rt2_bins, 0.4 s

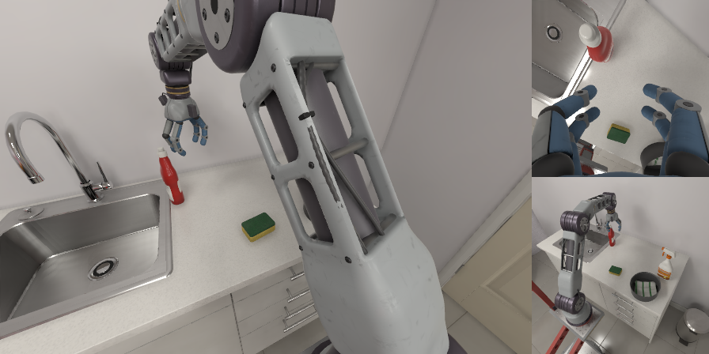R 916 146 241, 10 3 -99, 58 -82 4, 65, tips 19 -40 147, 18 40 147, -18 40 146, -18 -40 146. Camera 294 154 488, 76 -34 -55, -41 -91 0

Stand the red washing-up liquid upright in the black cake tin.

0 160 190 142 132 131 76 124 128 128 128 128 128 128 128 128 128 128 128 128
